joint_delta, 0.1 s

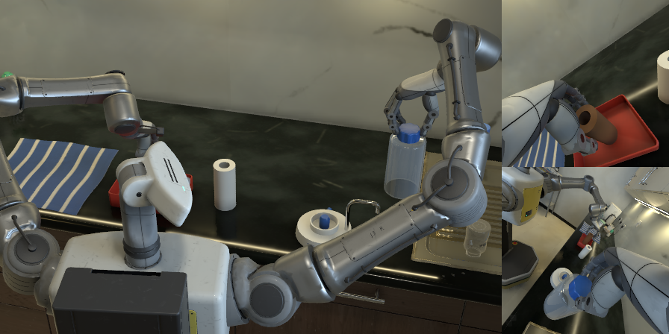R joints -33 121 60 72 149 -103 -59, 459 -520 342, 0 0 -100, 26 97 0, 38, tips 14 25 134, 26 80 135, 7 79 135, -11 72 131. L joints 110 60 -94 105 -101 63 -109, 616 104 119, 0 0 -100, -100 6 0, 67, tips 12 -9 134, 25 -94 136, 7 -93 136, -11 -89 132. Torso joints 564. Base. Camera -1006 -273 1271, 81 6 -58, 7 -100 0

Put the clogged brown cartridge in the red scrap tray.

R501500500500500500500485t497543482i496471491m499484495 L504502503498506503494503t500502500i500499500m500498500r500496500
